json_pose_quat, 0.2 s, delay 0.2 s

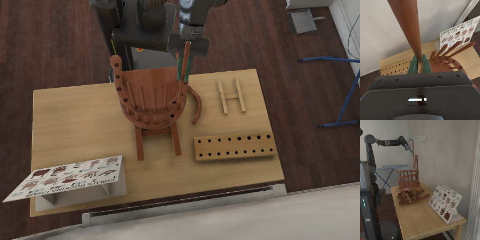R 245 -529 622, -2 -65 -76, -100 4 -1, 10. Base. Camera 231 -891 1303, 3 32 -95, 99 12 7
{"arm": {"position": [0.245, -0.529, 0.622], "rotation": [0.249, 0.650, -0.675, 0.245], "gripper": 0.010}, "base": [0.000, 0.000, 0.000]}

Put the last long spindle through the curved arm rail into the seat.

{"arm": {"position": [0.229, -0.528, 0.616], "rotation": [0.252, 0.645, -0.679, 0.242], "gripper": 0.000}}
